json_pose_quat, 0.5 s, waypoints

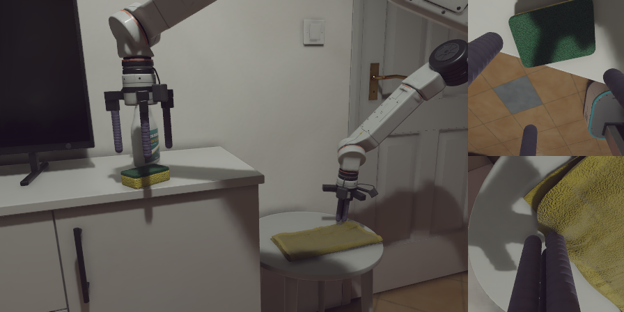R 675 -126 540, 12 -2 -99, -97 19 -12, 8. L 701 559 888, 0 0 -100, 20 -98 0, 110. Camera 8 836 1020, 78 -58 -21, -60 -80 -3
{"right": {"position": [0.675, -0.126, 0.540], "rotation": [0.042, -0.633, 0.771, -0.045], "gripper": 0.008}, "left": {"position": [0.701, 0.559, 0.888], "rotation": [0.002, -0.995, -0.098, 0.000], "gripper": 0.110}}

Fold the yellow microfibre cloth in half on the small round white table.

{"right": {"position": [0.643, -0.115, 0.566], "rotation": [0.002, -0.635, 0.768, -0.077], "gripper": 0.000}, "left": {"position": [0.700, 0.560, 0.888]}}
